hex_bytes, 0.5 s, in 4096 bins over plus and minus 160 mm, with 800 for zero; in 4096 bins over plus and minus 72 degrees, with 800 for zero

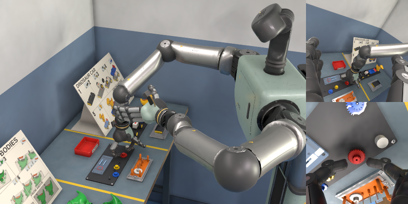R -115 1094 1408, 2 100 1, 79 -2 61, 31, tips 0 -25 129, 23 102 129, 0 23 131, -23 100 131. L -50 673 1167, -61 7 79, 73 -33 60, 126, tips 0 76 145, 23 -74 147, 0 -74 147, -23 -74 147. Camera 1118, 1 50 86, 100 -2 0

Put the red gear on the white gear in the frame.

7F8805881800800800D5080083F8088008008008007BB7FF800800800800800800800800800000800800800800800800800800800800800800
